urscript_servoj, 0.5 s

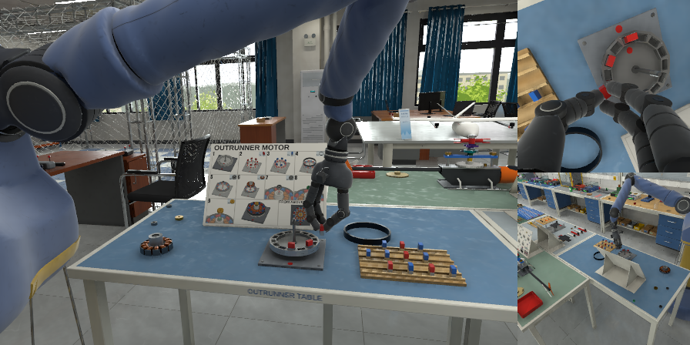R joints 22 112 -47 115 -59 18 50, 409 -717 82, 0 16 -99, 58 81 13, 0, tips 0 -11 176, 15 12 179, -15 4 176. Torso joints 657. Base. Camera -493 -602 441, 97 6 -23, 6 -100 -4
servoj([0.3879, 1.9594, -0.8139, 2.0114, -1.0253, 0.3109, 0.8792])
rq_move(255)
set_thumb([0.000, -0.011, 0.176])
set_index([0.015, 0.012, 0.179])
set_middle([-0.015, 0.004, 0.176])
set_torso([0.657])
set_base([0.000, 0.000, 0.0000])

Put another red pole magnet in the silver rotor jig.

servoj([0.3598, 1.9047, -0.7620, 2.0109, -1.0593, 0.2761, 0.8816])
set_thumb([0.000, -0.004, 0.173])
set_index([0.015, 0.001, 0.174])
set_base([0.000, 0.000, 0.0005])
